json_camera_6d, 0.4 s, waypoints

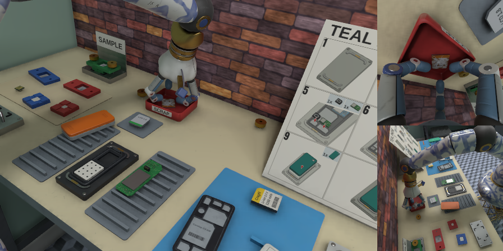R -51 -75 791, -25 57 78, -88 -47 7, 40, tips 0 -29 133, 24 14 133, -24 14 133. Base. Camera 407, 7 -82 -57
{"arm": {"position": [-0.051, -0.075, 0.791], "rotation": [-0.407, 0.671, -0.620, -0.880, -0.471, 0.068], "gripper": 0.040, "thumb": [0.000, -0.029, 0.133], "index": [0.024, 0.014, 0.133], "middle": [-0.024, 0.014, 0.133]}, "base": [0.000, 0.000, 0.000]}

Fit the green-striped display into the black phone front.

{"arm": {"position": [-0.051, -0.090, 0.778], "rotation": [-0.415, 0.669, -0.617, -0.877, -0.475, 0.075], "gripper": 0.040, "thumb": [0.000, -0.029, 0.133], "index": [0.024, 0.014, 0.132], "middle": [-0.024, 0.014, 0.133]}, "base": [0.000, 0.000, 0.000]}
